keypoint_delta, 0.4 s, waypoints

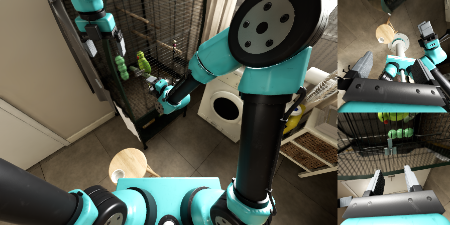R -88 449 512, -69 17 70, 20 98 -4, 50. L -217 235 441, 0 100 0, 100 0 1, 94. Camera 1492, 0 81 59, 100 0 0

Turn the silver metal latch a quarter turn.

R461538495514457502486460507 L500500500499500500499500500
